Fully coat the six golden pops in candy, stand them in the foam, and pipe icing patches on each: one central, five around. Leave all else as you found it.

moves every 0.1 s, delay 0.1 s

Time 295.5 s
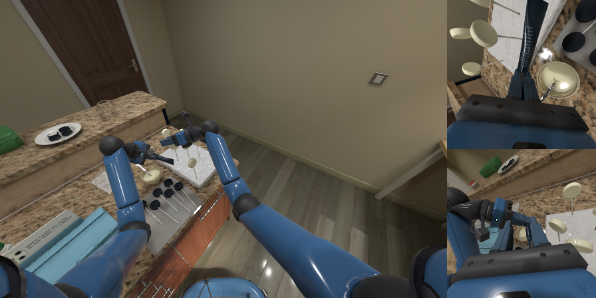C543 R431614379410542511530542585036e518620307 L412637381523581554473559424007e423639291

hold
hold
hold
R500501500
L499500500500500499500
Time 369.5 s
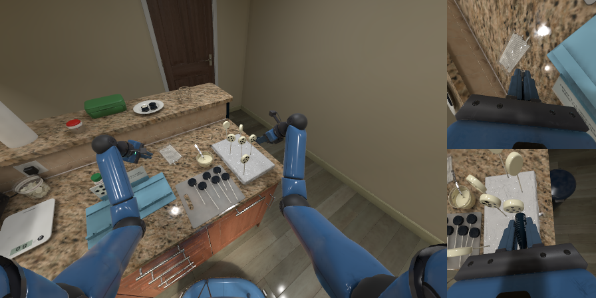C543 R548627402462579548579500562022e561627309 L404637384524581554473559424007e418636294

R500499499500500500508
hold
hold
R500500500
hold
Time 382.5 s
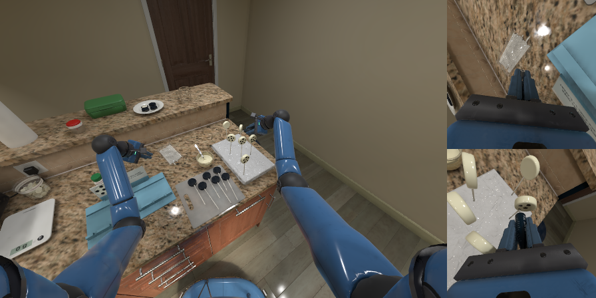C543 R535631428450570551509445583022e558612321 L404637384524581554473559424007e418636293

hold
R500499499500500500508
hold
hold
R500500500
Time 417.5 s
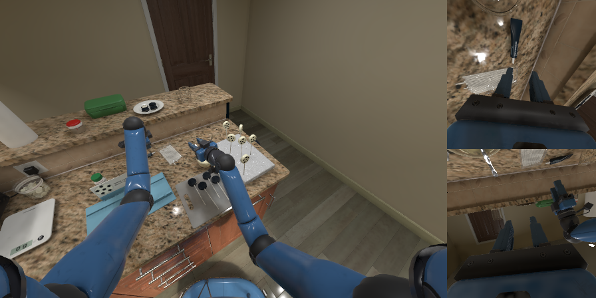C543 R462617387436519575424502435036e531645282 L390637407476586546449449569036e424621311

hold
L500499500
hold
hold
hold
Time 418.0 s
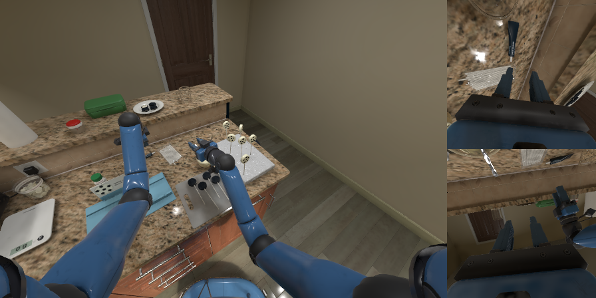C543 R462617387436519575424502435036e531645281 L390633406476586546448449569036e423620311

hold
hold
hold
hold
hold
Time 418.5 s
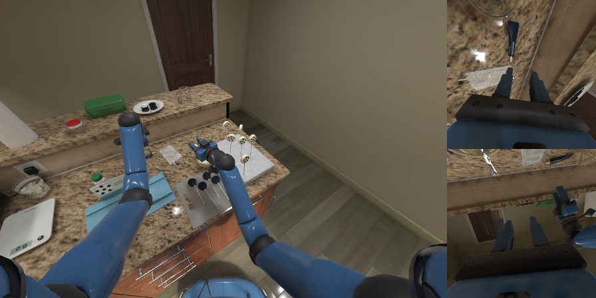C543 R462617387436519575424502435036e531645281 L389633406476586546448449569036e423620311

hold
hold
hold
hold
hold
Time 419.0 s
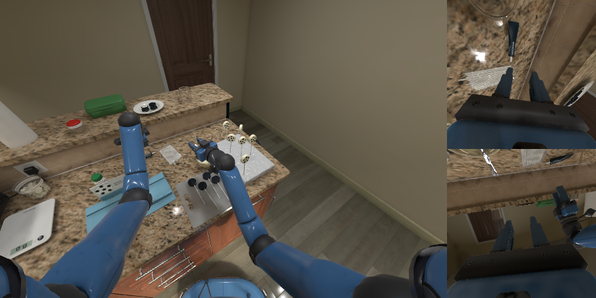C543 R462617387436519575424502435036e531645281 L389633406476586546448449569036e423620311

hold
hold
hold
hold
hold
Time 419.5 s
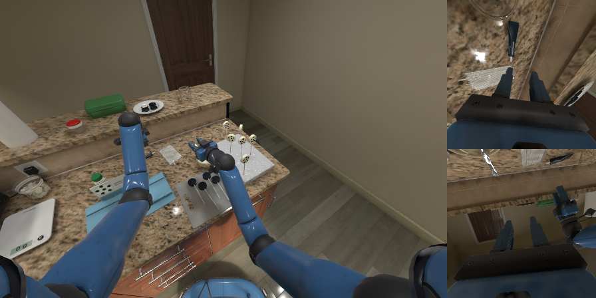C543 R462617387436519575424502435036e531645281 L390633406476586546448449569036e423620311

hold
hold
hold
hold
hold
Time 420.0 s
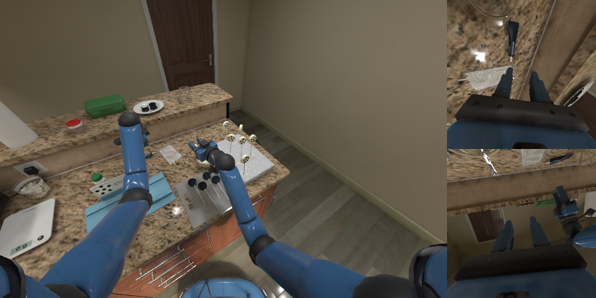C543 R462617387436519575424502435036e531645281 L390633406476586546448449569036e423620311

done
